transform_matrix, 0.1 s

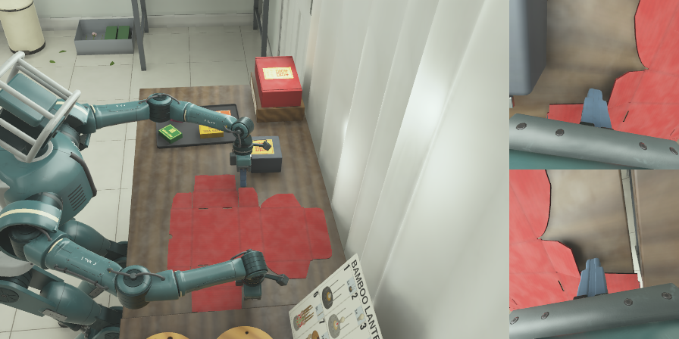R 617 -251 22, -1 29 -96, 0 -96 -29, 0. L 617 172 24, 1 -29 -96, 0 -96 29, 0. Base. Camera 536 -1081 1341, 7 71 -71, 100 -6 3
right matrix: 1.000 0.004 -0.007 0.617 0.006 -0.958 0.285 -0.251 -0.006 -0.285 -0.958 0.022; gripper: 0.000
left matrix: 1.000 -0.004 0.008 0.617 -0.002 -0.957 -0.292 0.172 0.008 0.292 -0.957 0.024; gripper: 0.000
base: 0.000 0.000 0.000

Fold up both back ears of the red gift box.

right matrix: 1.000 0.003 -0.007 0.617 0.005 -0.959 0.282 -0.251 -0.006 -0.282 -0.959 0.021
left matrix: 1.000 -0.003 0.006 0.617 -0.001 -0.958 -0.288 0.172 0.007 0.288 -0.958 0.023
